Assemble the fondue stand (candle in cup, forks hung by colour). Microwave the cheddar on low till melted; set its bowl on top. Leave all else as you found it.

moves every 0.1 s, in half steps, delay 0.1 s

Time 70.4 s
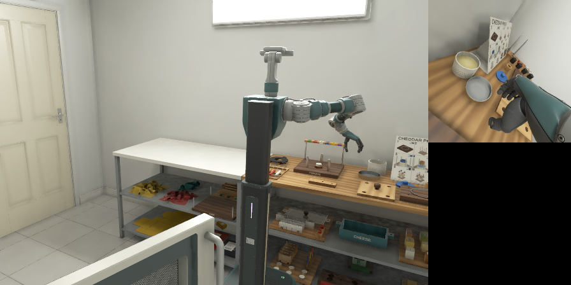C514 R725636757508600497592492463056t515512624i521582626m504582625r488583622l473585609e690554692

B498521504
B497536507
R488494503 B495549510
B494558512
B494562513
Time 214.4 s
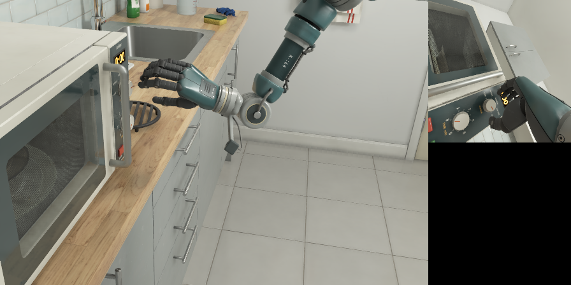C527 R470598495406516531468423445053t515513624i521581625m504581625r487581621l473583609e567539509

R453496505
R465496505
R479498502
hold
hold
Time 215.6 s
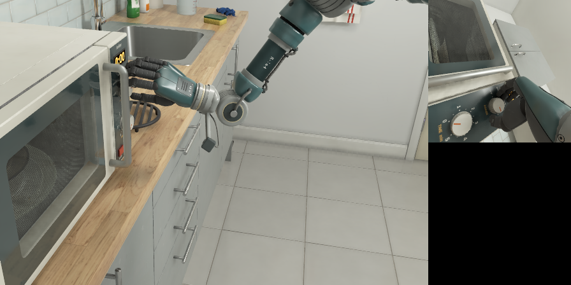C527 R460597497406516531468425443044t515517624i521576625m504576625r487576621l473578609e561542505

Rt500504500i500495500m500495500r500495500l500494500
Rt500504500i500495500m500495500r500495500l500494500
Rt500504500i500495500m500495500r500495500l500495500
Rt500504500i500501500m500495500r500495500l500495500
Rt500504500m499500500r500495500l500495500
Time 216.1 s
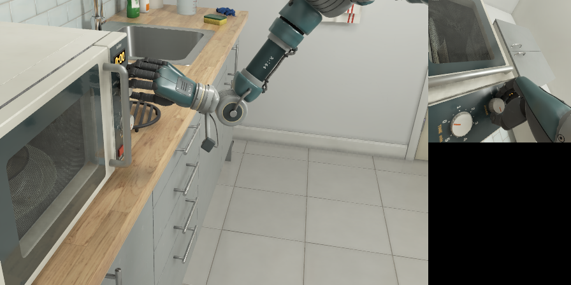C527 R460597497406516531468425443032t515522624i521570626m504569625r487568621l473568609e561542505

Rt500504499i500496499m500499499l500498500
Rt501511498i499492499m500497499
Rt501509498m500495499
Rt500511497i499492498m500495498
R504498498508500500500t501512497m500495498
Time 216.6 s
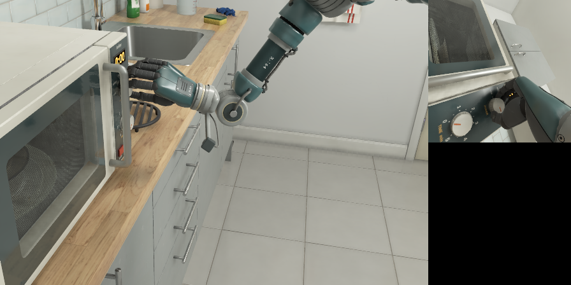C527 R460597497406516531468425443029t515525624i521569626m504568626r487563621l473565609e561542505

R506498497523500497500t501513497i500491498m500494498r500498500l500498500
R506498497541500492500t500513497
R506500497558500489500
R506500497568500487500
R506500497573500487500t499515496i499490498m501494498
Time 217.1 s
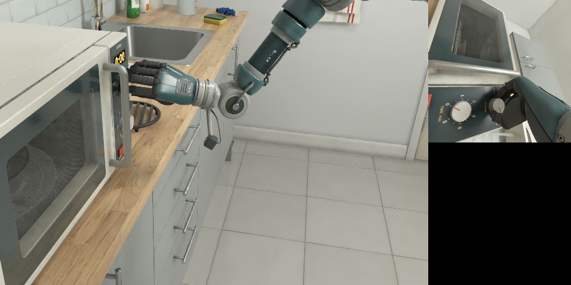C527 R460598497407510536464449422028t516525624i521568625m503568625r487561621l473563609e563539507

R504500498573500487500t499517495m501493498
R504500498573500487500t499519495i499489497
R506500500573500487500
R506500500573500487500
R504500501572500486500m501492497
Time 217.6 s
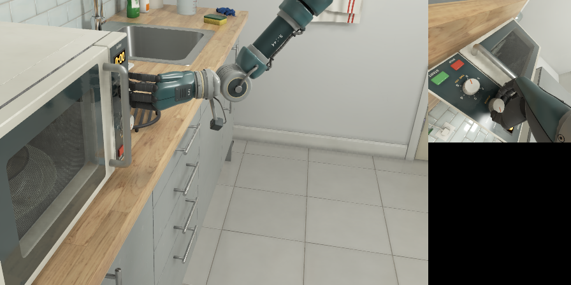C527 R460598497408497538462512408027t516526624i521568626m504568626r487561621l473563609e568533511

R504500501572500486500
R504498501572500488500
R504498501572500488500
R504498501570502487500e493484499
R504498501569502488500
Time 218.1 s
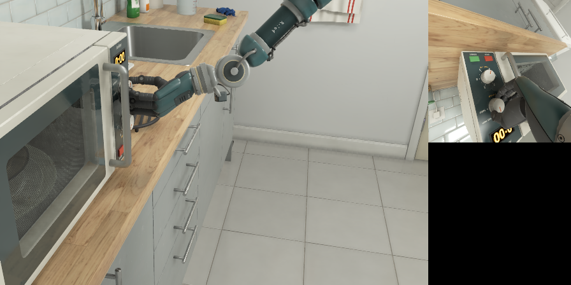C527 R460598497407485532467569435027t515526624i521568626m504568626r487561621l473563609e571531512

R504498501572500488500
R504496501572500488500e479496491
R504496501573502487500e483502492
R504496501573502487500e481508491
R504496501575500488500e484518490
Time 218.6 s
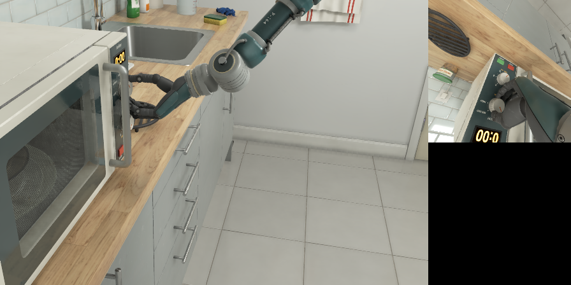C527 R460598498405479521477597490027t515526624i521568625m504568625r487561621l473563609e567528511

R504496501575500488500
R504494501573500487500e477516486
R504494498573500487500
R504496498568500490500
R504496498555500492500e480516486
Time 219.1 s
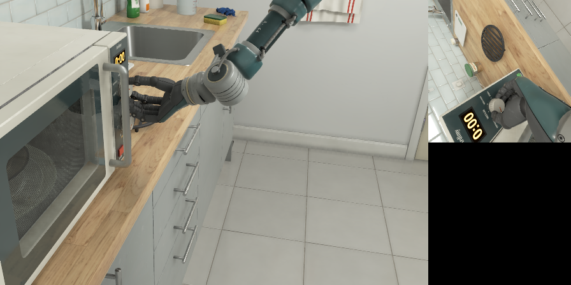C527 R460597498402482508489585552027t514526624i521568625m504568625r487561621l473563609e562531508

R504496498538500495500
R504496498518500498500
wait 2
Rt499511497i500493498m500495498
R506498497t500502500i500499500m500499500
Rt500499500i500501500m500501500r500501500l500501500
R507498498t500499500i500502500m500502500r500502500l500502500
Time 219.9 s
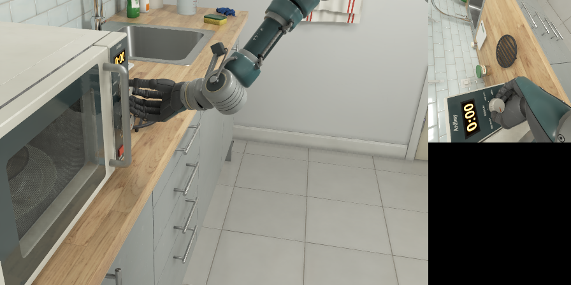C527 R460597498401484505492571570028t515525624i521568625m503568625r487561621l473563609e559533506

R508498497t500498500i500502500m500502500r500503500l500503500
R510498496t500498500i500503500m500503500r500503500l500503500
R530498492t500493500i500507500m500507500r500511500l500511500
R549502489503500500500t500490500i500509500m500509500r500512500l500513500
R545524490513500498500r500512500l500512500
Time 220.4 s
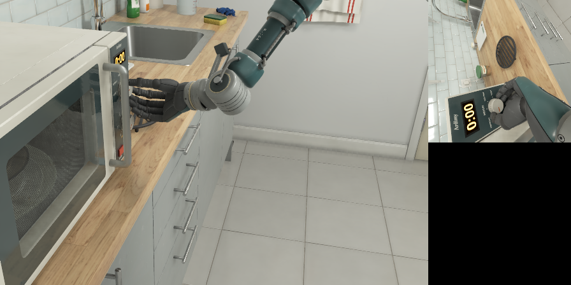C527 R463597497401484504492571570036t515522624i521573626m504573626r487567621l473568609e561533507

R524550495524500495500i500504500r500509500l500507500e484536485
R501570496530500495500l500505500
R491576497532500495500
R483562500527500495500
R477544503518500495500
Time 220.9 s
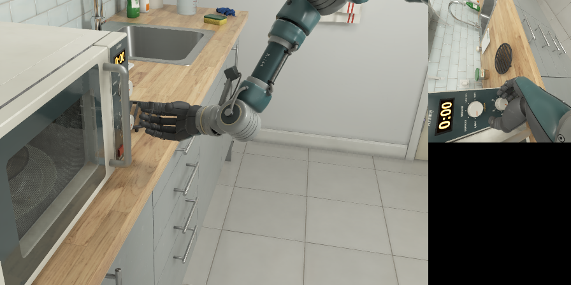C527 R468611496401487501494556583052t515513624i521580625m503580626r487581621l473582609e556542502

R472522506
R468506505503500500500
R479498502
hold
hold
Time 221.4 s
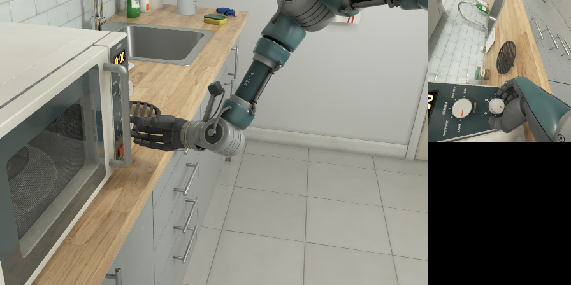C527 R460617498401489500495549587052t515513624i521580625m503580626r487581621l473583609e550547496

hold
R501498499
hold
Rt500506500i500495500m501494500r500495500l500495500
hold
Rt500506500i500495500m500494500r500495500l500495500
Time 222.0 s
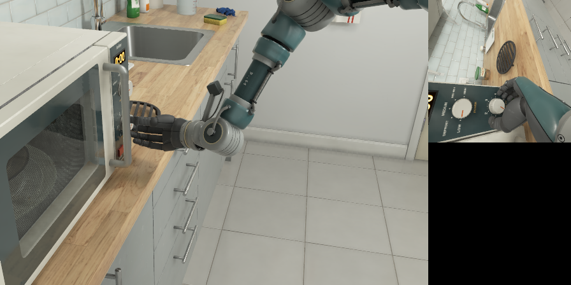C527 R460617498401489500495549587050t515514624i521579626m504579626r487580621l473582609e550547496

Rt500504500i500494500m500494500r500495500l499495500
Rt500504500i500495500m500494500r500495500l499495500
Rt500504500i500494500m500494500r500495500l500495500
Rt499504500i500494500m500499500r500495500l500495500
Rt499504500i500494500m500500499r500495500l500495500
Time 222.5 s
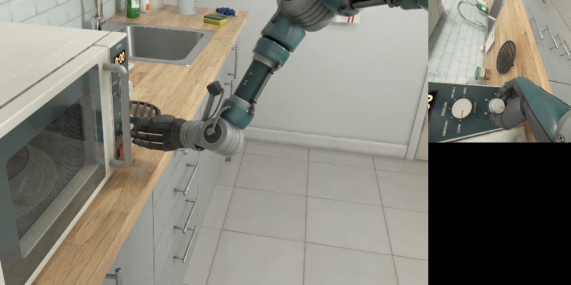C527 R460617498401489500495549587033t516522625i521570626m504570626r487571621l472573609e550547496

Rt500501500i500499500m500498499r500494500l500494500
Rt501508498i500496498m500495498r500494500l500494500
Rt501514497i500492498m500493499
Ri500492498
R503498497493500502500t501513497i500491498r500499500
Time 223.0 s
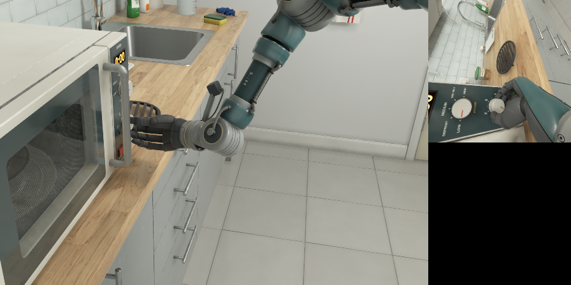C527 R460617498401489500495549587029t515524624i521568625m504569625r487563622l472565609e550547496

R503498497479500505500t501514497m500493498r500499500l500499500
R503500497462500508500
R503500497444500510500t503515496i499490498
R503502497434500512500t504518495i499490497m501492497
R503502497430500513500t504519495i499489497
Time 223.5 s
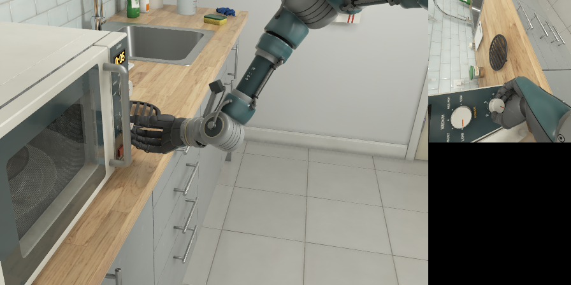C527 R460617498401485504492569572028t514525624i522567626m503569626r487562621l473563609e553546499

R501500496430498513500
R501500496430498513500t504519495e527490521
R501500496430500513500
R501498496430500513500
R501498496430500513500
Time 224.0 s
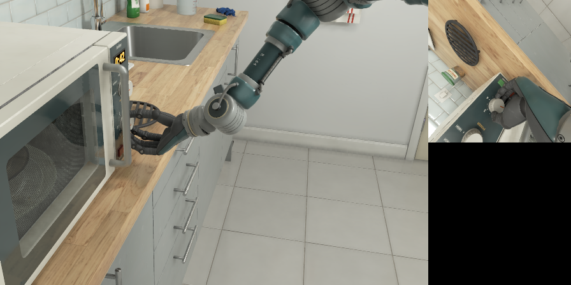C527 R460618498404479516482597517028t514525624i522567625m504569626r487562621l473563609e561544504

R501498496431500514500
R501498496431500514500t505519495i498489497
R501498496430500513500e519510507
R501496496430500513500
R501496496430500513500
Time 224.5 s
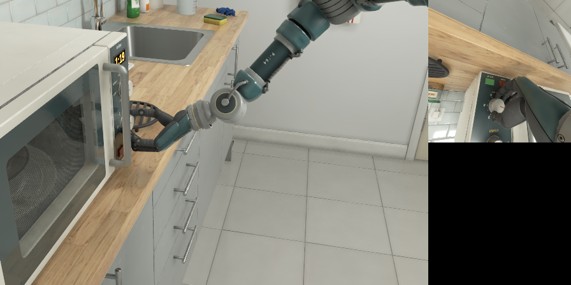C527 R460618498406481528470585457028t515525624i521567625m504569626r487562621l473563609e568546508

R501496496430500513500
R501496496428500514500
R501496496435500513500
R501496496449500510500
R501496496468500508500e488506492
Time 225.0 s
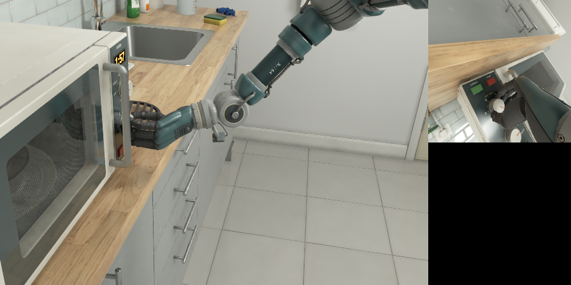C527 R460618497407491536463542417028t515525624i521567625m504569626r487562621l473563609e569549507

R503496497
R503496497496500502500
hold
hold
hold
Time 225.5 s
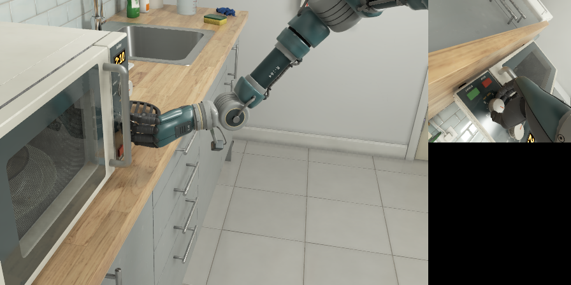C527 R460618497407494537463528412028t515525624i521567626m504568626r487562621l473563609e568549507

Rt502510498i499494499m500496499
R504498498t499500500i500499500m500500501
Rt500499500i500501500m500501500r500501500l500501500
R506496497t500498500i500501500m500502500r500502500l500502500
Rt500498499i500502499m500502499r500503500l500503500
R511498497t500497500i500502500m500503500r500504500l500504500
R531498494t500493500i500509500m500508500r500511500l500512500
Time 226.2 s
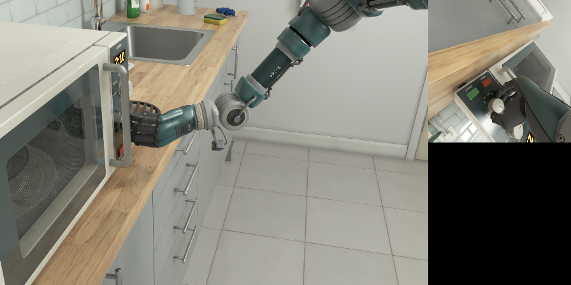C527 R461618497407494537462528412033t515523624i521570626m503571626r487564621l473566609e568549507

R549500492504500501500t500491501i500513500m500509500r500512500l500513500
R548510502519496507500t500493500i500509499r500512500l500511500
R533522518531492511500i500503500r500508500l500507500
R515532531539490515500l500504500
R502534538543490516500i500499500
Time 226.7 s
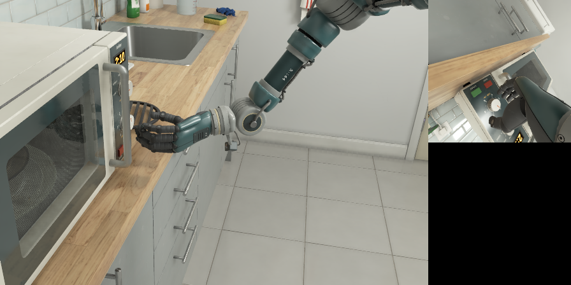C527 R470621499407484532464539415052t515514624i521581625m503580626r487579622l473581609e572549509

R498534540544490514500
R492528537540492513500
R481518526524494509500
R471506513510498504500
R470498505
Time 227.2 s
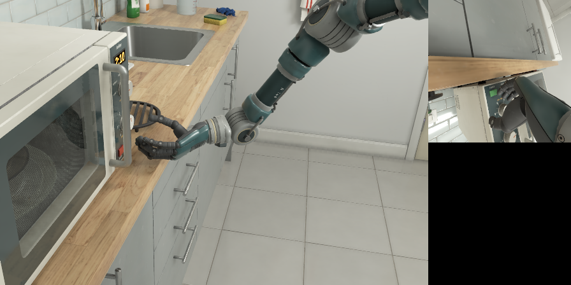C527 R466627507408465517464560428052t515513624i521581625m503580626r487580622l473582609e567559502

R479496502
R492496500
hold
R497496500
hold
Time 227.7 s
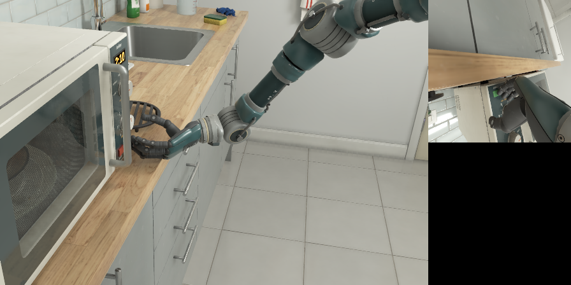C527 R463628508408466517465560428052t515513624i521580625m503580626r487580622l473582609e564561499

hold
hold
hold
Ri501502501
hold
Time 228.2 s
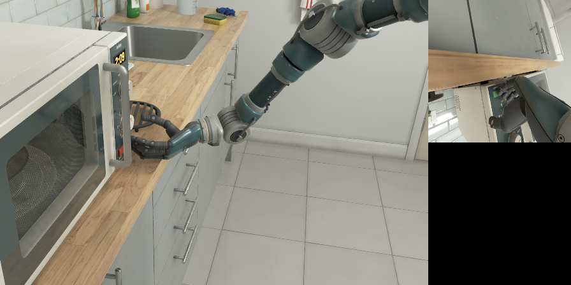C527 R463628508407466517465560428051t515513624i521579625m503580626r487580622l473582609e564562499

hold
hold
Ri501503500
hold
hold
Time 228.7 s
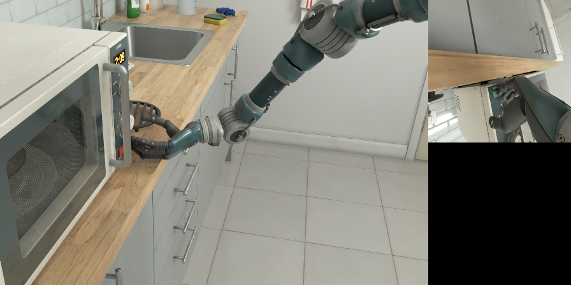C527 R463628508407466517465560428051t515513624i521579625m503580626r487580622l473582609e564562499

hold
Ri502504501
hold
hold
hold
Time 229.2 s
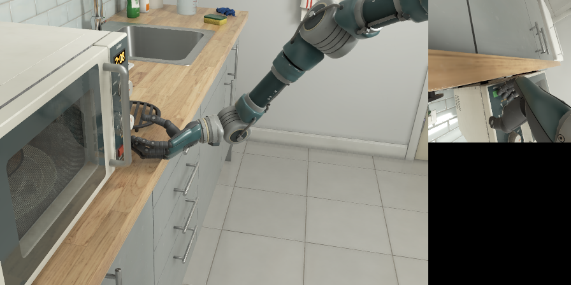C527 R463628508407466517465560428051t515513624i521580626m503580626r487580622l473582609e564561499

hold
hold
Ri501504500
hold
Ri501505500
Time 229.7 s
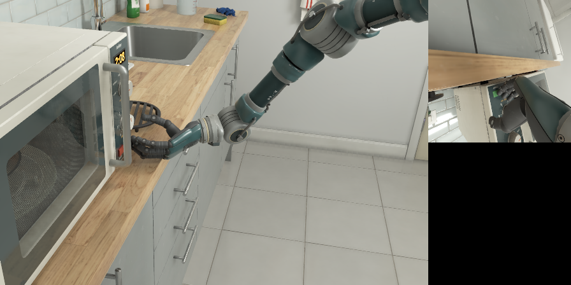C527 R463628508407466517465560428052t515513624i521580626m503580626r487580622l473582609e564561499

hold
Ri502505500
hold
hold
R496496499
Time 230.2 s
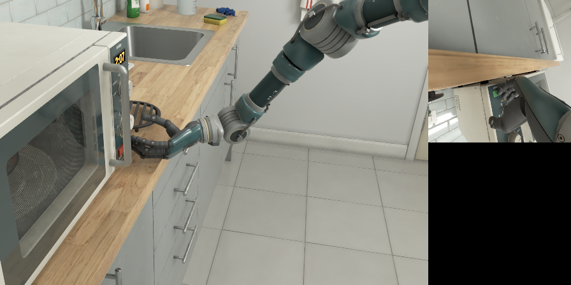C527 R463628508407466517465560428052t515513624i521580625m503580626r487580622l473582609e564561499

hold
hold
hold
hold
hold
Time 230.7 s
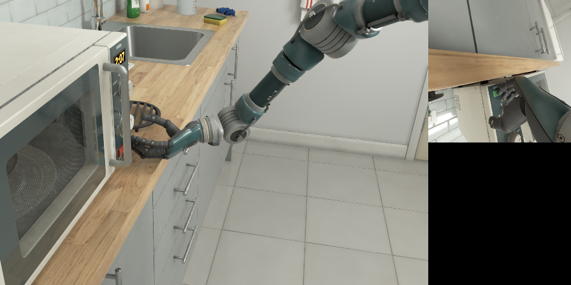C527 R463628508407466517465560428052t515513624i521580625m503580626r487580622l473582609e564561499

hold
hold
hold
hold
hold
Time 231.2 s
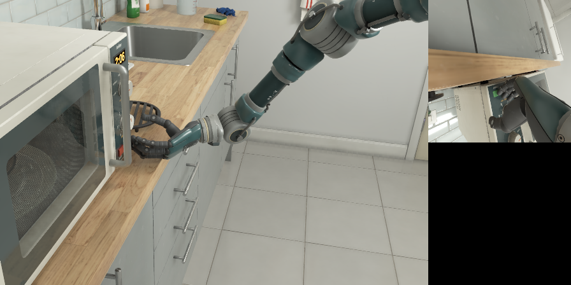C527 R463628508407466517465560428052t515513624i521580625m503580626r487580622l473582609e564561499

Ri501505500
hold
R511496497t500505500i500497500m501494499r500495500l500495500
R537496491i500496500
R553492482489504497500t500505500i500495500m500495500
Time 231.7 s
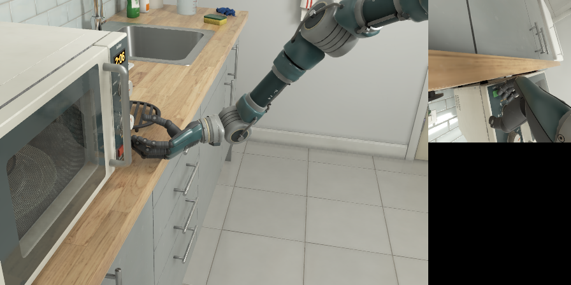C527 R464628508408466517465560428048t515515624i521579625m504577625r487578622l473580609e564561499

R553480468470506491500t500501500i500499500m500500501r500498500l500498500
R538466454457508487500t500506499i500498500m500499500
R518458440453508483500t500501500
R505454433451508481500t500505499i500497500m500498499
R501452432450508483500t500498500i500499500m500500501
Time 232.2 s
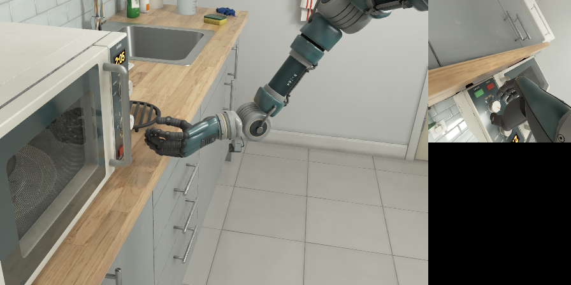C527 R473621498406484531465539415039t515521624i521575625m504574625r487575622l473577609e573551508

R503452433450508483500m500501500
R501450435452508484500
R501448435452508484500
R501452435451508481500e506472508
R501452435451510481500e499476504
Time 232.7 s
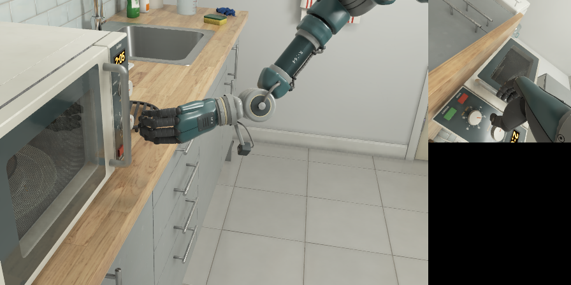C527 R473610481409515539461504408040t515519624i521574625m504575625r487575622l473577609e577542512

R500452436452510484500
R503452436452508484500
R501450438450508483500
R500450439451508481500
R500452439453508483500
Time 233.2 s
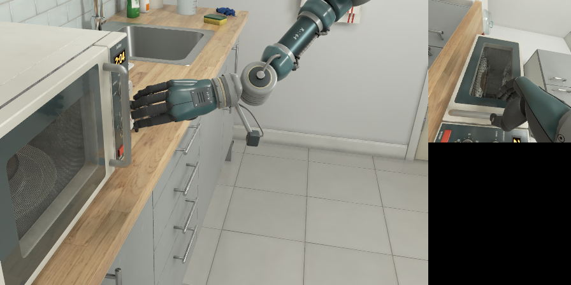C527 R473599465417545532452471417040t515519624i521574625m504575625r487575622l473577609e577537513

R500452439452510484500
R501454438450510483500
R497454442450510483500
R494458448451508481500
R479466464453508483500
